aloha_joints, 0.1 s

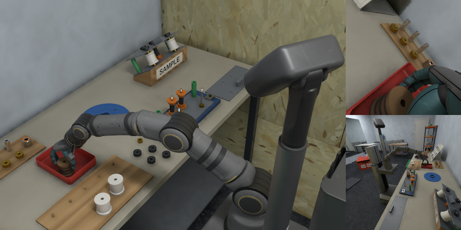R joints -15 48 -3 61 -1 34 5, 670 154 43, 1 0 -100, 99 17 0, 56, tips 13 5 104, 20 73 105, 5 73 105. Torso joints 480. Base. Camera -225 753 1012, 47 -64 -61, -81 -58 -2
[-0.266, 0.840, -0.048, 1.064, -0.026, 0.588, 0.095, 0.69, 0.013, 0.005, 0.104, 0.020, 0.073, 0.105, 0.005, 0.073, 0.105, 0.480, 0.000, 0.000, 0.000]

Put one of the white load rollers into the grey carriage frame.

[-0.260, 0.819, -0.040, 1.050, -0.023, 0.624, 0.080, 0.69, 0.013, 0.005, 0.105, 0.020, 0.073, 0.105, 0.005, 0.073, 0.106, 0.480, 0.000, 0.000, 0.000]
